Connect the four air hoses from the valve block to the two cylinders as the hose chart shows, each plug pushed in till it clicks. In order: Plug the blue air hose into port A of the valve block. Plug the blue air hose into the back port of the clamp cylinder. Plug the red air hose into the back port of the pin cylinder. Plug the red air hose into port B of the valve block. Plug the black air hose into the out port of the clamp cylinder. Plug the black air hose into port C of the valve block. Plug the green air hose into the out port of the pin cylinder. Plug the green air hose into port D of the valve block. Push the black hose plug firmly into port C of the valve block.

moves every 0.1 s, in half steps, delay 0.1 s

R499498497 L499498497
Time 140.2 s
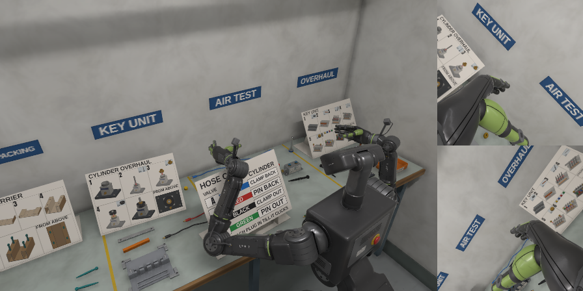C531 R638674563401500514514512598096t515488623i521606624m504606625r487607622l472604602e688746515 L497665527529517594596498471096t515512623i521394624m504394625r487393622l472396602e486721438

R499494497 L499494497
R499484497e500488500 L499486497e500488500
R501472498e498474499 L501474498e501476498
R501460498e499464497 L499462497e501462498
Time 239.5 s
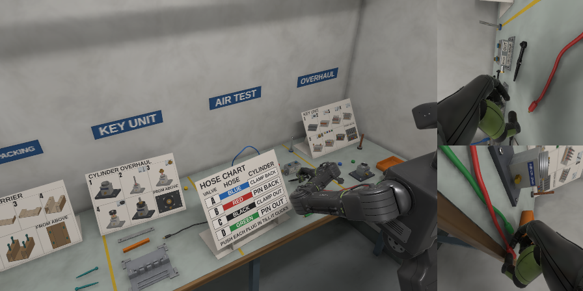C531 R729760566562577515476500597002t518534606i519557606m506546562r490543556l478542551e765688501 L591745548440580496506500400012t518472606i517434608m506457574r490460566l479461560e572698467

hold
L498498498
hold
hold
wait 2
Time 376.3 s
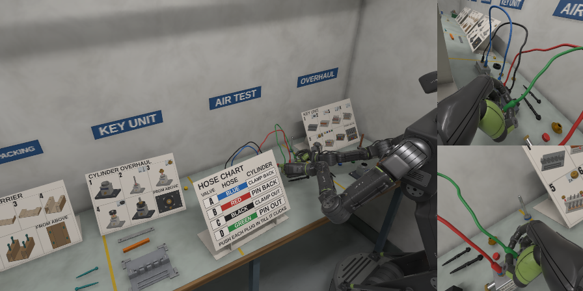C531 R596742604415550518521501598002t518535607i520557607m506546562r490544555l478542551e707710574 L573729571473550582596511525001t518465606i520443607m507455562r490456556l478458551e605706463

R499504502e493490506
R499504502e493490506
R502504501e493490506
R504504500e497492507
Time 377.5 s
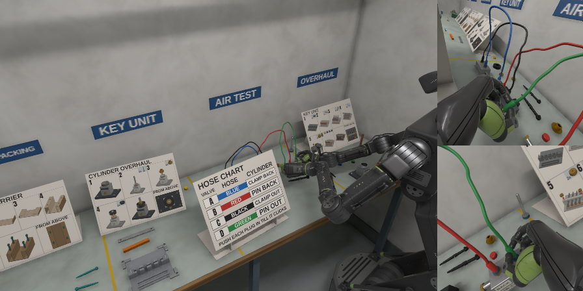C531 R598744605415549518521502598001t519536606i519558607m506545563r490544555l478542551e707706580 L573729571473550582596511525001t518465606i520443607m507455562r490456556l478458551e605706463

Rt501519489
hold
hold
hold
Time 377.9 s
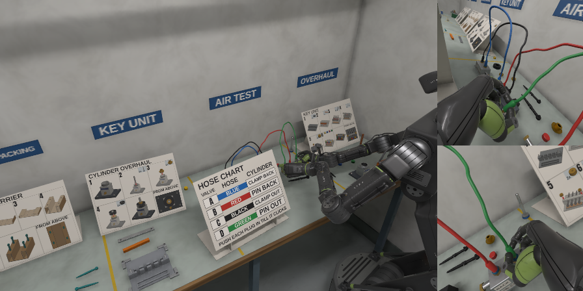C531 R598744605415549518521502598000t519536606i519558607m506545563r490544555l478542551e707706580 L573729571473550582596511525001t518465606i520443607m507455562r490456556l478458551e605706463

hold
R507508494
R510512491
R511514487
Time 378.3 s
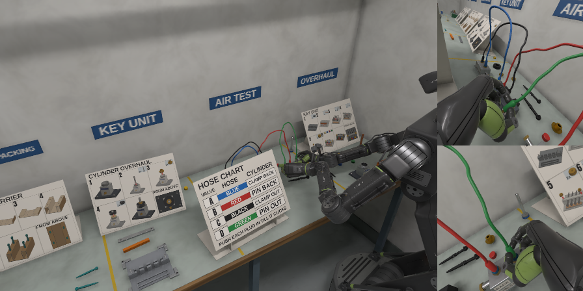C531 R598744604415549518521502598000t519536606i519558607m506545563r490544555l478542551e707706580 L573729571473550582596511525001t518465606i520443607m507455562r490456556l478458551e605706463

R509516487
hold
R509516488t502520487i504481487
hold
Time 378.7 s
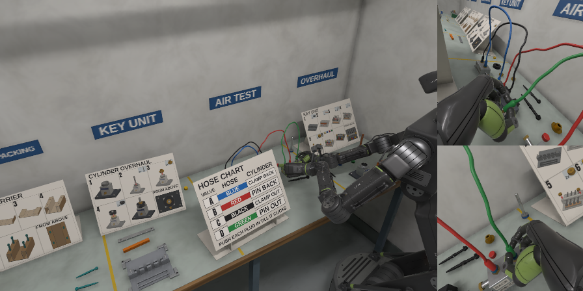C531 R599745604415549518521501598000t519536606i519558607m506545563r490544555l478542551e707707579 L573729571473550582596511525001t518465606i520443607m507455562r490456556l478458551e605706463

R509516488
R509516488
hold
R508516490
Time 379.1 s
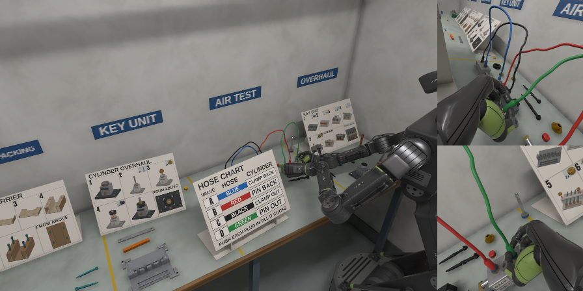C531 R599745604415549518521501598000t520537605i518559608m506545563r490544555l478542551e707707579 L573729571473550582596511525001t518465606i520443607m507455562r490456556l478458551e605706463

hold
hold
R508518490
hold
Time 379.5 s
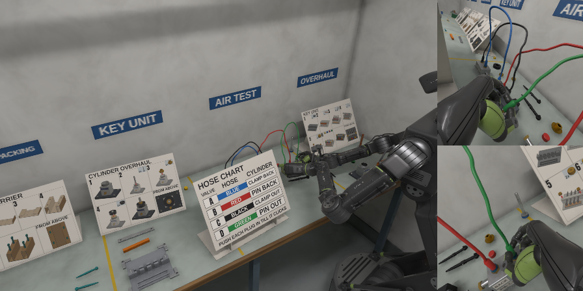C531 R599745604415549518521501598000t520537605i518559608m506545563r490544555l478542551e707707579 L573729571473550582596511525001t518465606i520443607m507455562r490456556l478458551e605706463

R509516488
hold
hold
hold
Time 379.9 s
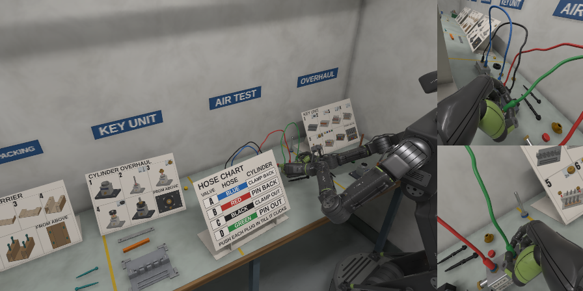C531 R599746604415549518521501598000t520537605i518559608m506545563r490544555l478542551e707707579 L573729571473550582596511525001t518465606i520443607m507455562r490456556l478458551e605706463

R508506490t500516490i504482488
R508502490t500507496i502491496
Rt500499500i500501500
R511502489t500497500i499502500
R521498489t500495500i499504499
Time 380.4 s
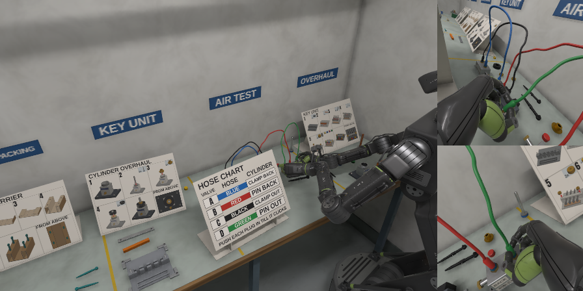C531 R599746603415550518521501598000t520537605i519560609m506545563r490544555l478542551e708707579 L573729571473550582596511525001t518465606i520443607m507455562r490456556l478458551e605706462

R531490491t499492502i499505499m500499504r500498504l500498503
R542486491t498493502i499505499m500499506r500499503l500499503
R552482494t498496501i500502500m500500506r500498507l501498506 L504498501500498500500
R557470496t498498500m500500506r500499503l501499503e551504530 L502500501500492500500
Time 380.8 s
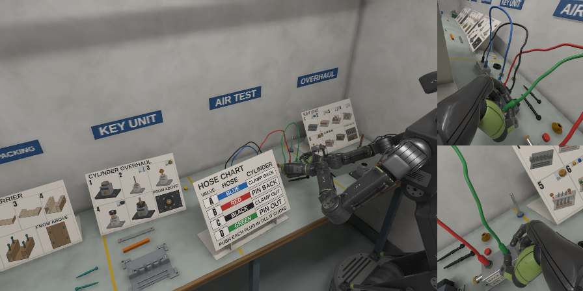C531 R606744601415550517521502598011t519529607i517567608m506544567r490542558l478541553e716710583 L573729571473550582596511525001t518465606i520443607m507455562r490456556l478458551e605706463

R563456498i500499500m500500506r500499502e552498537 L499502502502486501500
R566440500r500500502l500500502e557496537 L499506502503482499500
R569430503e562508522 L499508504503478499500
R569426505 L499510504503474499500
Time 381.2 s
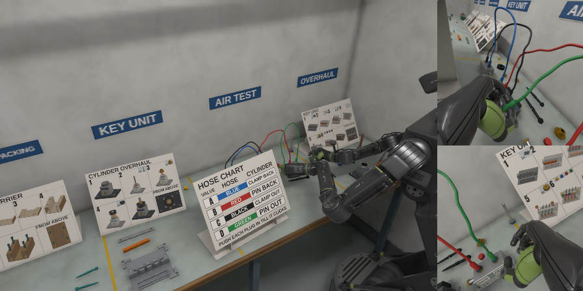C531 R619734601415550517521502598012t517528607i517566608m506544573r490541562l478540557e729710590 L573731571465550579593510535001t518465606i520443607m507455562r490456556l478458551e608710468

R567430509r500500502l500500502 L497512503504470500500
R561432513 L494514504504462500500e530522561
R554436516 L493516508505456498500e535520576
R547442518r500499501 L495516509505456498500t501491497i501510494
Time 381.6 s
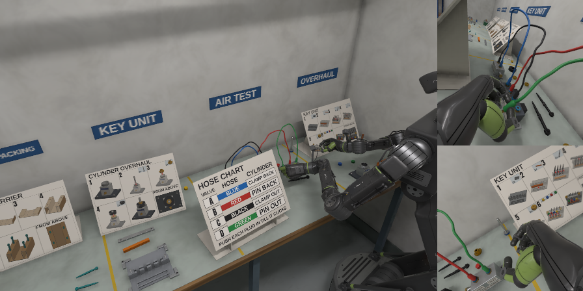C531 R631721602415550517521502598012t517528607i517566608m506544574r490541564l478540559e737709594 L571733571449548572584508554001t518465606i520443607m507455562r490456556l478458551e613714476

R539452515l501499501 L495516507504462500500t502489495i502512492
R531464510r500499501 L496508505504472500500i502511493e537514553
R522474504 L497504501503480499500t501493497i502509495e532512538
R512484502 L501504498
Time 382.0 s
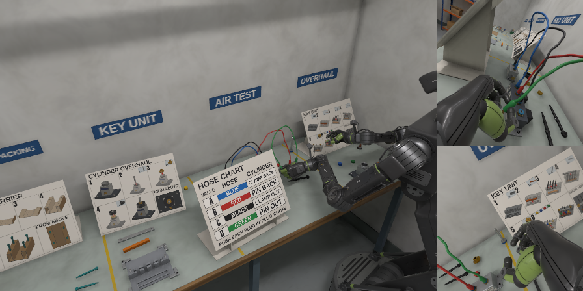C531 R640711606415550517521502598012t517528607i517566608m506544574r490540566l479539560e744706598 L569737573432546557566505575001t518465606i519443607m507455562r490456556l478458551e621718490

L501500498500496500500i499509494
hold
hold
hold
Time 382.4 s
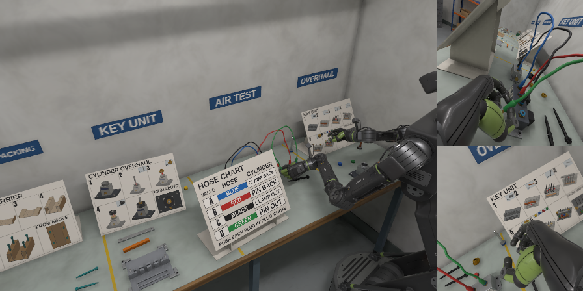C531 R641710606415550517521502598012t517528607i517566608m506544574r490540566l479539560e745705599 L569738573429547553562504578001t518465606i520443607m507455562r490456556l478458551e623718492

hold
R501498496
R500498496
hold
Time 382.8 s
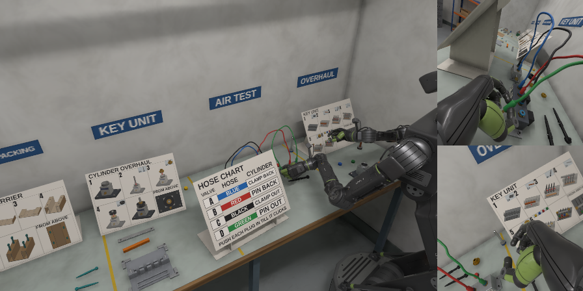C531 R641710606415550517521502598012t517528607i517566608m506544574r490540566l479539560e744705598 L569738573429547553562504578001t518465606i520443607m507455562r490456556l478458551e623718492

hold
hold
L485500511501500503500
L468502526500498504500
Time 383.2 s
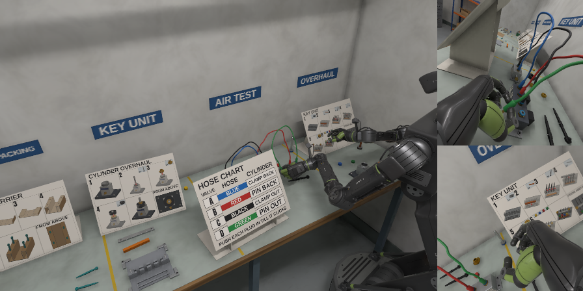C531 R641710606415550517521502598012t517528607i517566608m506544574r490540566l479539560e744705598 L568738573429546554562504578001t518465606i520443607m507455562r490456556l478458551e623718492

L459504535502498505500
L457504535502498505500t501490495i501511493
L461502530t502488494i502513492
L470500523501498503500t502485492i503514490
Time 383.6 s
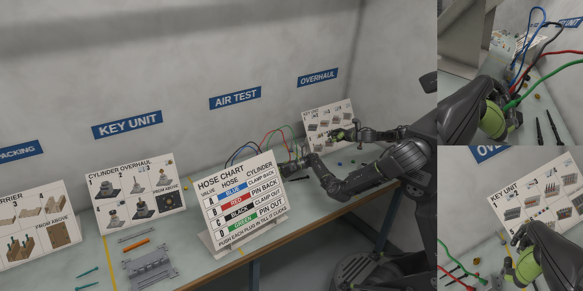C531 R641710606415550517521502598012t517528607i517566608m506544574r490540566l479539560e744705598 L559739580427543553561506579001t518465606i518443607m507455562r490456556l478458551e623715500

L485498511t502483491i504516488
Lt501484492i503515489
Lt501487494i503514491r500500499
Lt500492496i502510493m500500499l500500499
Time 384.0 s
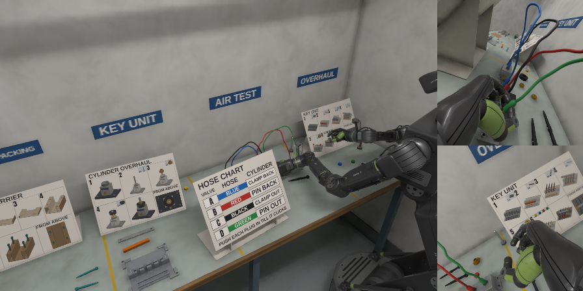C531 R641710606415550517521502598012t517528607i517566608m506544574r490540566l479539560e744705598 L556739583426542553560506580000t519464606i519443607m507455562r490456556l478458551e623713505

Lt500493497i501509494
Ll501500500
L501498498m500500501
L501498496
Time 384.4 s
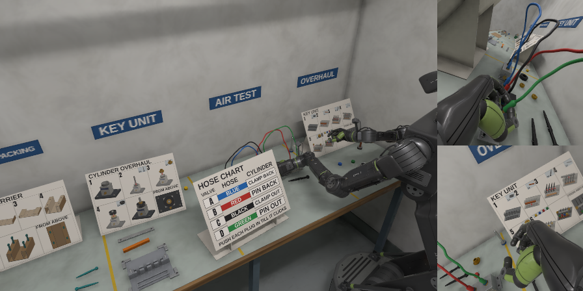C531 R641710606415550517521502598012t517528607i517566608m506544574r490540566l479539560e744705598 L556739583426542553560506580001t518465606i519443607m507455561r490457555l478458550e623713505

L501498496
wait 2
Lm499502506
Lm499500508
Lm499500508
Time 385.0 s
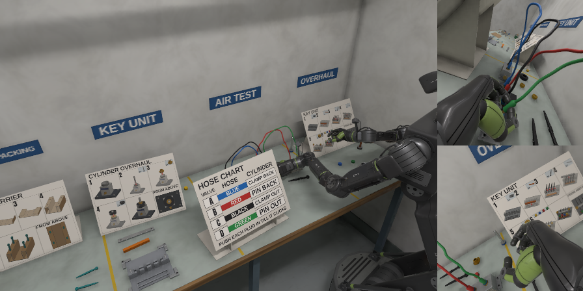C531 R641710606415550517521502598012t517528607i517566608m506544574r490540566l479539560e744705598 L556740583426542553560506580000t518465606i519443607m506456566r490457555l478458551e623713505

Lm500500507
Lm500502505
Lm500502505
L501498498m500502505
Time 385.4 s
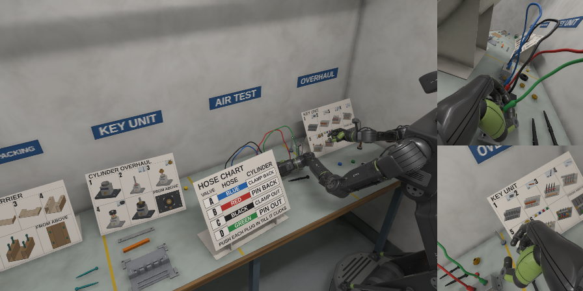C531 R641710606415550517521502598012t517528607i517566608m506544574r490540566l479539560e744705598 L556740583426542553560506580000t518465606i519443607m506457573r490457555l478458551e623713505

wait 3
Lm500502505
hold
Lm500502505
Lm500501505
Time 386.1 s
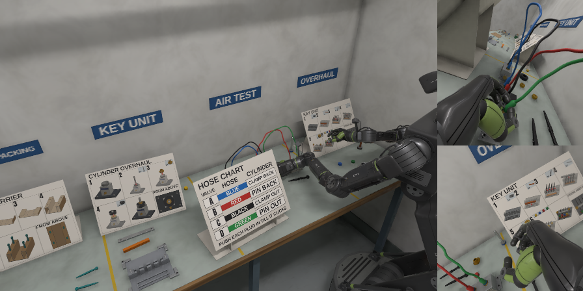C531 R641710606415550517521502598012t517528607i517566608m506544574r490540566l479539560e744705598 L556740583426542553560506580000t518465606i519443607m506461582r490457555l478458551e623713505

Lm500501505
Lm499501505
Lm499500506
hold
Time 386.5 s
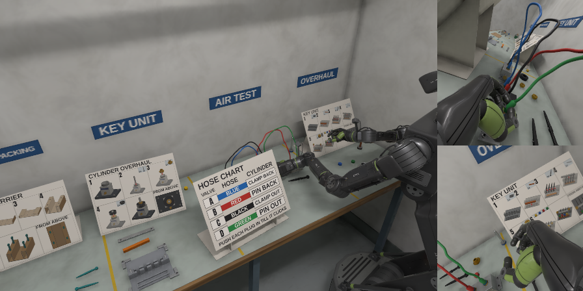C531 R641710606415550517521502598012t517528607i517566608m506544574r490540566l479539560e744705598 L556740583426542553560506580000t518465606i519443607m506463587r490457555l478458551e623713505

hold
hold
Lm500500505
hold
